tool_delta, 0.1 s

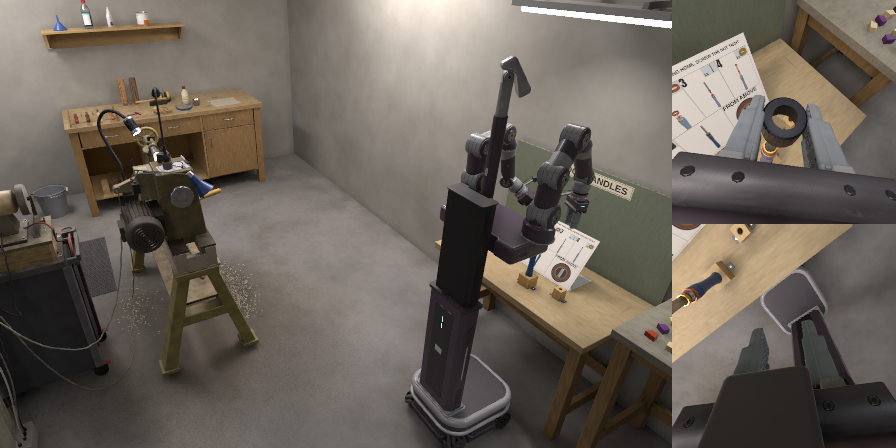R 1033 1016 1806, 1 100 0, 5 0 -100, 36. L 1008 1071 2043, 77 57 -28, -35 1 -94, 39. Base. Camera 1524, 0 49 87, 100 0 0

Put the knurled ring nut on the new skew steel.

R500500500500500500500 L502500516500501500490 B500500500
